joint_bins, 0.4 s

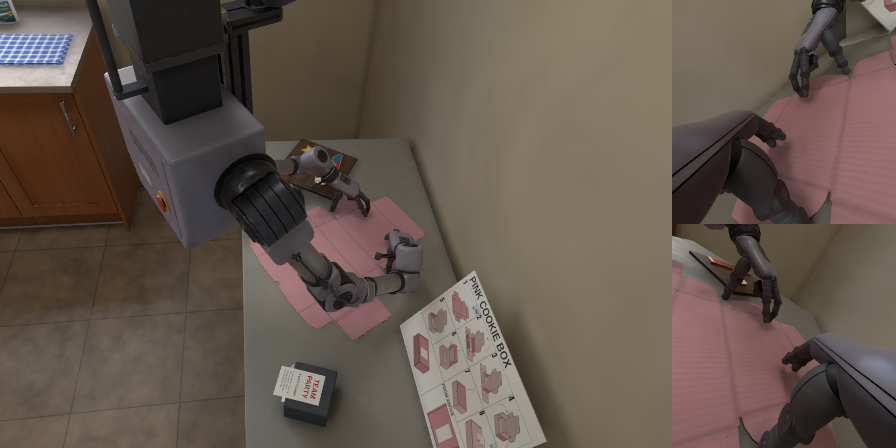R joints 18 6 46 -120 50 98, 535 -124 20, 5 18 -98, 66 73 17, 96, tips 16 -13 123, 26 105 124, 5 106 125, -11 40 66, -27 38 60. L joints 19 3 45 -123 48 99, 539 93 20, 5 -18 -98, -66 73 -17, 96, tips 16 14 123, 26 -105 124, 5 -106 125, -11 -40 66, -27 -38 60. Torso joints 579. Base. Camera -244 -707 1252, 44 48 -76, 80 -60 8

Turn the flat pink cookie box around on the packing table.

125 125 134 123 128 133 255 128 128 128 128 128 128 128 128 128 128 128 128 128 128 128 125 125 134 123 128 133 255 128 128 128 128 128 128 128 128 128 128 128 128 128 128 128 128 128 128 128
